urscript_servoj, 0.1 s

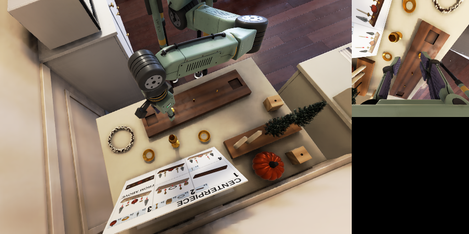R joints -35 106 71 96 -109 -107 163, 690 -133 212, -1 0 -100, -77 -64 1, 48. Torso joints 618. Base. Camera 932 -61 754, -37 -6 -93, 12 99 -12
servoj([-0.6073, 1.8468, 1.2384, 1.6821, -1.9030, -1.8599, 2.8471])
rq_move(152)
set_torso([0.618])
set_base([0.000, 0.000, 0.0000])

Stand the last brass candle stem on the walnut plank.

servoj([-0.5587, 1.8342, 1.3191, 1.5471, -1.8381, -1.8172, 2.8051])
